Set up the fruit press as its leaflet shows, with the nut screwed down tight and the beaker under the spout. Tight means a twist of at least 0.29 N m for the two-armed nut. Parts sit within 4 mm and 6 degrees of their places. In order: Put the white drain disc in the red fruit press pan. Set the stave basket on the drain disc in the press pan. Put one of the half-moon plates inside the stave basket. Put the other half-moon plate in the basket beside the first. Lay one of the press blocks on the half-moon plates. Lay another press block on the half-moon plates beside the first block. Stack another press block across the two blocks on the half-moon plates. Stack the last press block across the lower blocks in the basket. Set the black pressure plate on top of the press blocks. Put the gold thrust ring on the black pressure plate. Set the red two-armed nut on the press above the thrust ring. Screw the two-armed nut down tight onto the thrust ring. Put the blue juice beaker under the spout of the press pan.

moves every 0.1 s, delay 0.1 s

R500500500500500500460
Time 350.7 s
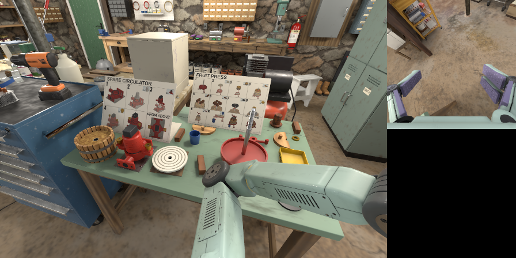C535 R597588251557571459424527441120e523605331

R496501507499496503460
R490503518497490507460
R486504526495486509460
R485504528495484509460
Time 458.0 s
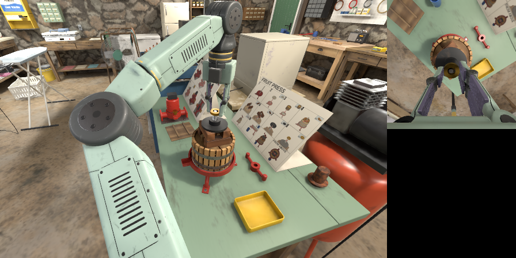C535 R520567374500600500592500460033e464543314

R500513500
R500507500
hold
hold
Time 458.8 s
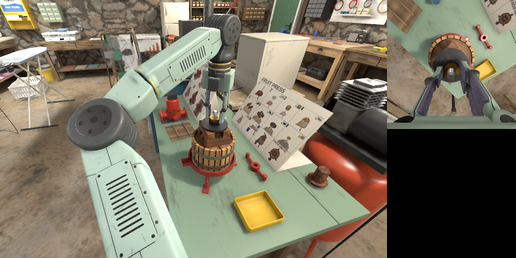C535 R520572374501600500592500460041e462546314

hold
hold
R501491498500499500500
R502475495500497500500
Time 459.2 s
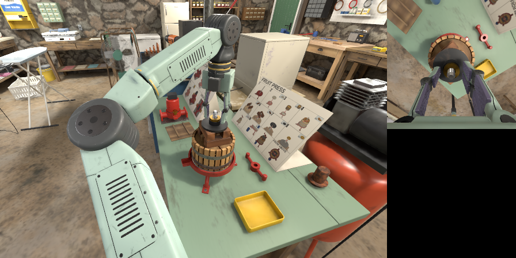C535 R520572374501600500592500460049e462546314

R507464486500495500500
R515464475500492500500
R526476471500491501507
R539492474500490501500
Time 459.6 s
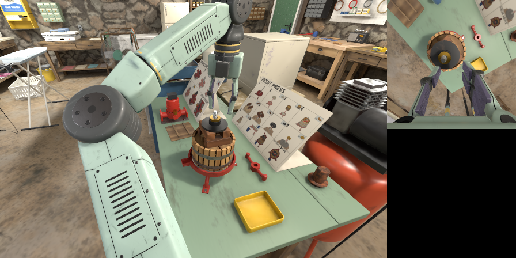C535 R524559367501600500595500468049e465539312

R548506479499490500500
R550515483499490500500
R550520487500490499500
R549522491500490499500
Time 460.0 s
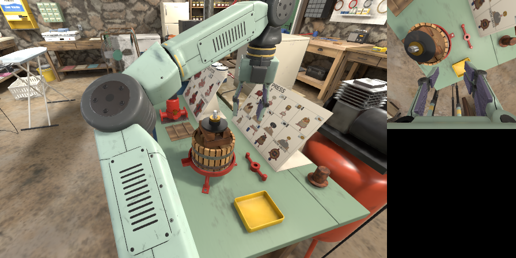C535 R543562359499600500598501482056e472535313

R545526500500490499500
R539531511500490500500
R527537520500491499500
R516543524500491499500
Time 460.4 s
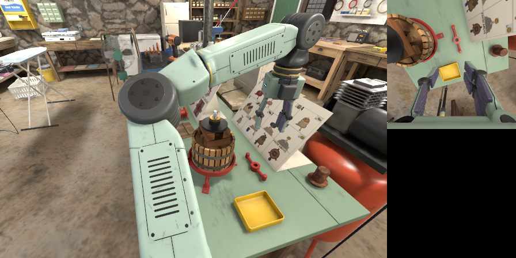C535 R561573360499600500600501497056e483536319

R508549523500490499500e504525515
R505552520501490500500
R505553517501490500500
R504553514501490499500
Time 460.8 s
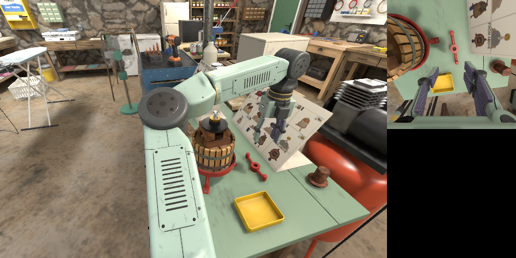C535 R565591368499600500600501509056e487545325

R503550512501491499500
R503545510500492500500
R503536508500494500500
R502527506501495500500
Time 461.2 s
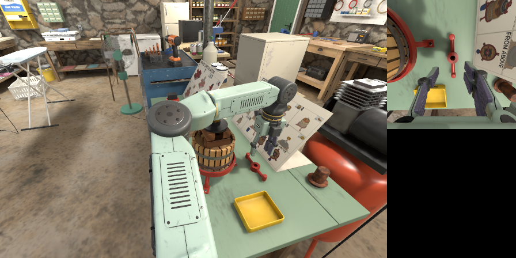C535 R567613373499600500597501523056e488554329

R501518504501497499500
hold
R500502501
hold
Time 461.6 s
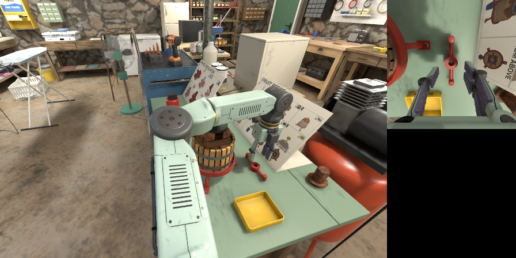C535 R567620375500600500596500527056e488558330

hold
R499514501500499500500
R499528501
R499532501
R500525501500500500494
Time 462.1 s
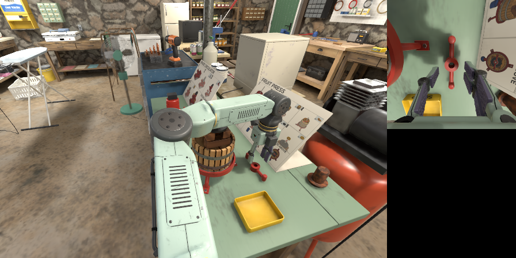C535 R567625375500600500596500527056e488561331

R500517500
R500513500500500500460
R500508500500500500460
R500503500500500500460
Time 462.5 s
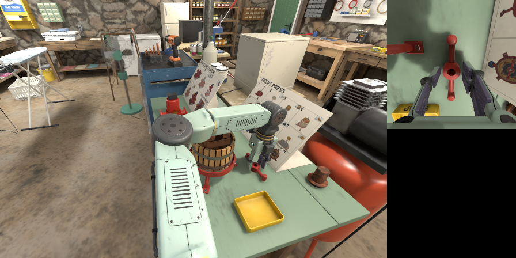C535 R567634375500600500596500527046e488565331

R500500500500500500461
hold
hold
R498483500500499500500
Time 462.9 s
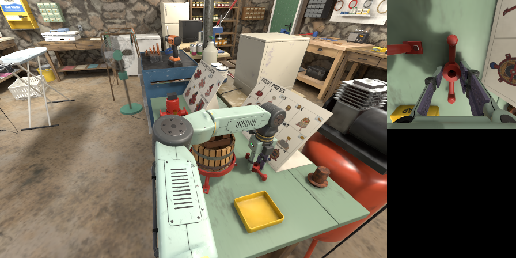C535 R567635375500600500596500527037e488565331

R496466500500497500500
R491451501500495500500
R487449501500494500500
R485447502500493500500
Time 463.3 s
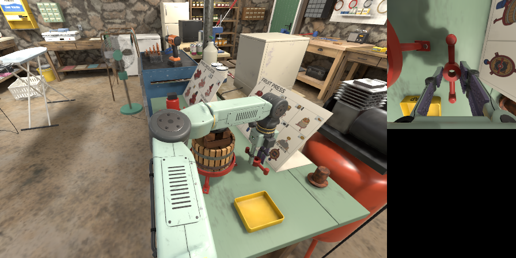C535 R565623375500600500595500531036e487559330

R484447501500493500500
R484448501500493500500
R483449501500493501500
R483449502499493501500
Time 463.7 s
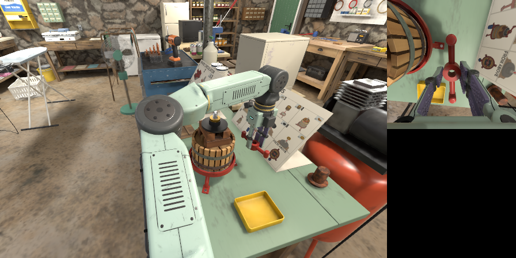C535 R558601376500600500591500540036e483548325

R484448501500493500500
R483449501500493500500
R480450501500494500500
R476452501500493500500
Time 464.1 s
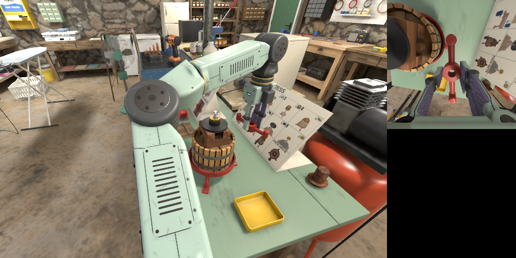C535 R551580376500600500587500550036e483539320

R470457500500493501500
R462467498500493501500
R456477497500493500500e477494486
R457489496500494500500
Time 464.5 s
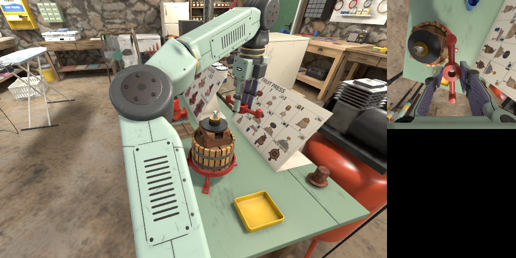C535 R539563376500600500582500558036e480532315

R462496496499495500500
R470500497499496501500
R477500498500497500500
R487500499
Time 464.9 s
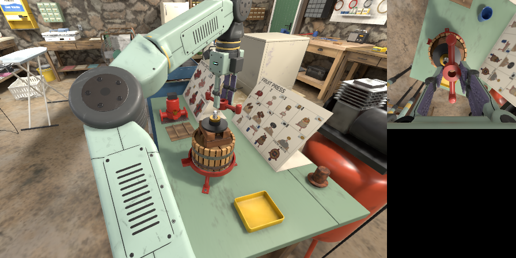C535 R523560375500600500577500564036e470531309

R495499499
hold
hold
R501503500500500501500
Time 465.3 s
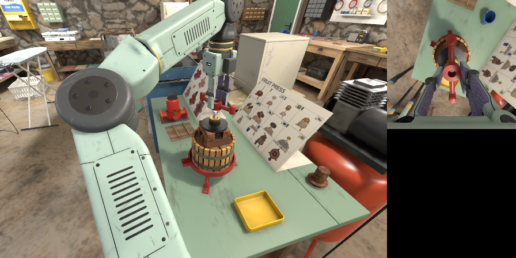C535 R519560374500600500576500565036e467531308

R501506500
R500508500
R499507500
R500507499
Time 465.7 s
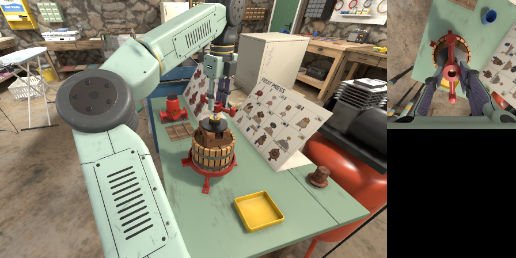C535 R520562374499600500576500565036e467532308

R500507499
hold
R501501500
hold
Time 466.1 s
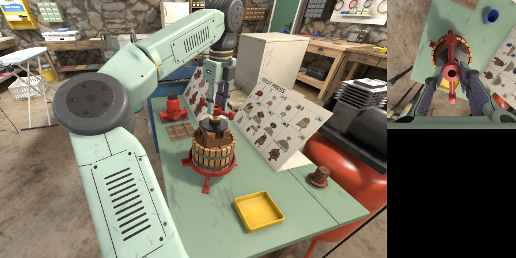C535 R519565374499600500576500565036e466533308

hold
R501501500499523500500
R501501500499546500500
R501501500499557500500
R501501500500557501500
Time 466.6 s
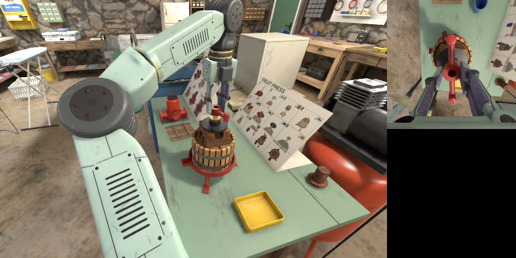C535 R519565374500600500592500539036e465535310

R501501499500557501500
R501501499500557501500
R501501499499557501500
R501501499499557501500
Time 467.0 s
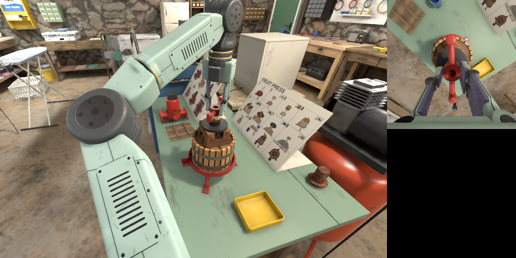C535 R519565374500600501586500450036e464541312

R501501499500557501500
R501501499500553500500e500507504
R501500499500535500500
R501500499500513500500
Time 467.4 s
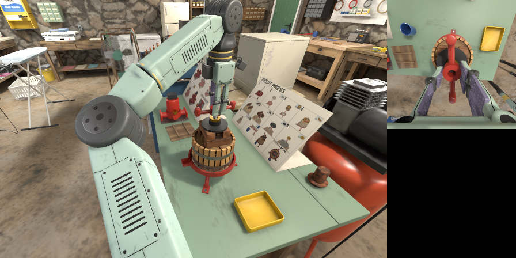C535 R520565374500600501527501404036e465545315

hold
R500500499500501500500
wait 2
R501501499500500500520
hold
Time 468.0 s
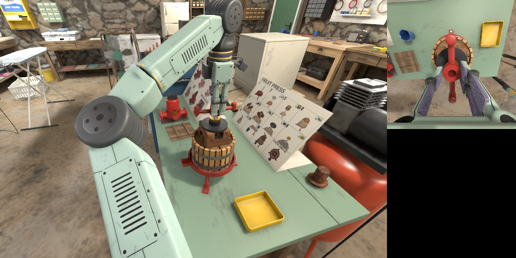C535 R519565374500600501522501403036e465545315

hold
hold
R499500500
hold
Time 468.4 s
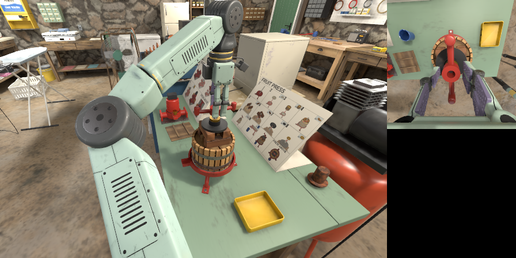C535 R520566374500600501522501403055e464545315

R502500499
R516501498500496500500
R530501494500491500509
R535501485500488500500
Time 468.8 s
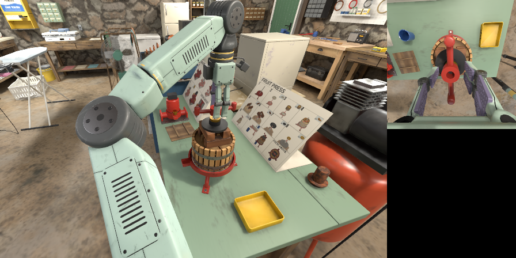C535 R522566374500600501524500403056e466545316

R531501475500487500518
R520501467500487500500
R508502462500488500513
R493503465500488500500
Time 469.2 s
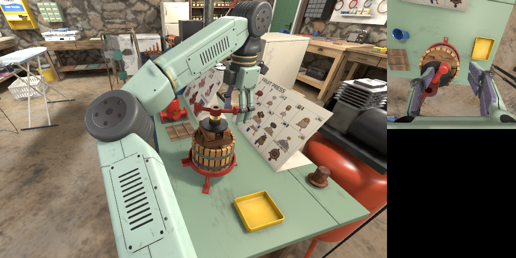C535 R534566367500600501539501408075e468543316

R482503473499488499514
R475503486499488499500
R472503497499488500514
R475504511499488500500
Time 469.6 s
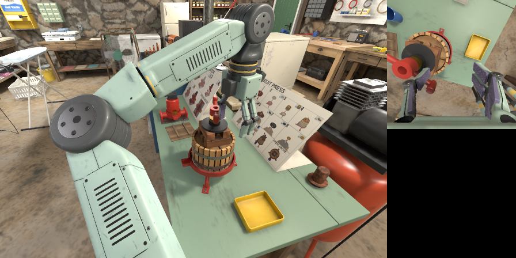C535 R529568353500600501557501418093e458542309

R480505523499488500515
R492505533500487500500
R504505538500487500514
R518504536500488500500
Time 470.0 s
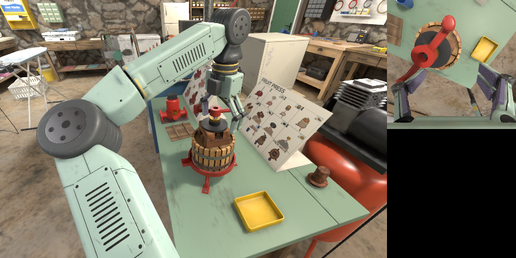C535 R521569361500600500570500429110e457543308

R528502532501488500507
R537501523502488501500
R539500511501489501500
R539500497501489500500
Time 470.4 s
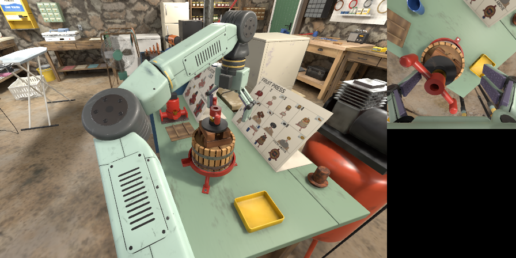C535 R531571374500600500582500443120e470542316

R534501485501488499500
R523500475501488500500
R510500471501488500500
R495500473500489500500
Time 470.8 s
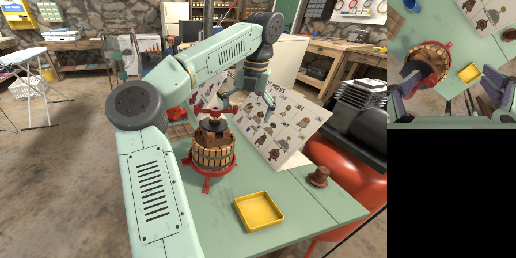C535 R544571370499600500591501458120e476539318

R483500476500488499500
R472500487500488500500
R467500498499488500500
R466501513499487500500
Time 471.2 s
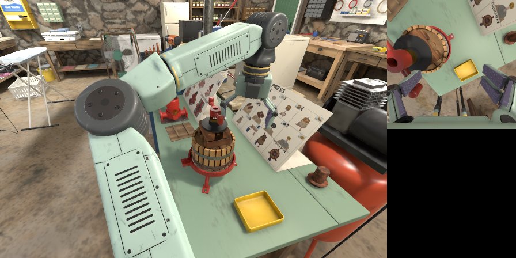C535 R539571361499600501597501474120e467537312

R470501525499488500500
R479501535500488500500
R490501541500488500500
R505501542500488500500
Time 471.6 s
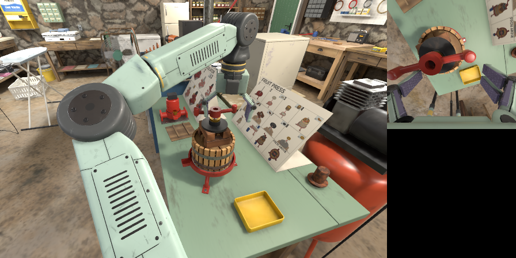C535 R527571369500600500600500492120e464538311

R516501539500488501500
R528501530501488501500
R534500519502488500500
R536500505502488500500
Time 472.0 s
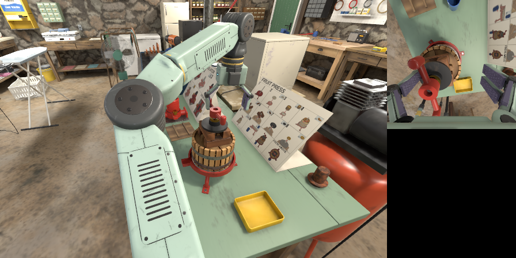C535 R532572385499600499599501510120e478539319

R533500493501488500500
R523500481501488500500
R512500473500488500500
R497500471500488500500e477497490
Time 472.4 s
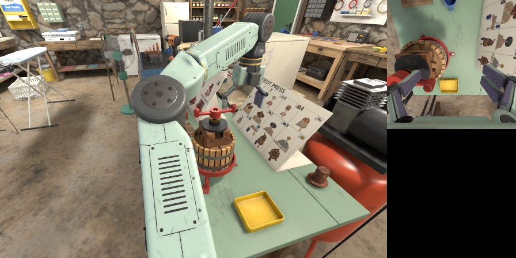C535 R544572383499600500596501528120e486538320

R485500473500488500500e470505492
R472501481500488500500e467507490
R464501491499488499500
R460501505499488500500
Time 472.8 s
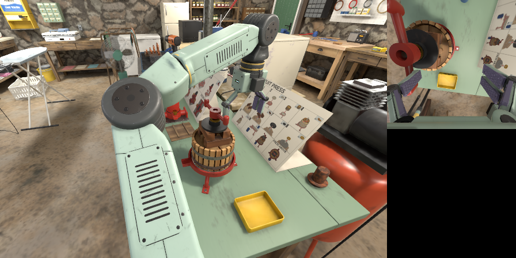C535 R541572373499600501591501542120e474538316

R462500518499488500500
R470500529499488500500
R478501537500488500500
R493501541500488501500
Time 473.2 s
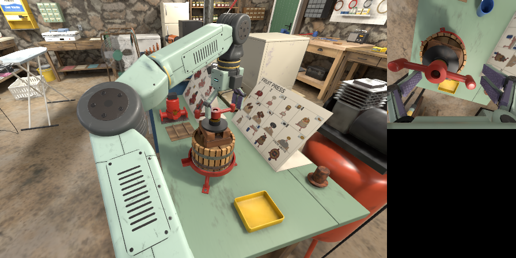C535 R525572379500600500581500559120e469539314

R505501540500488501500
R518501533501488500500
R526501524502488500500
R531501510501489501500
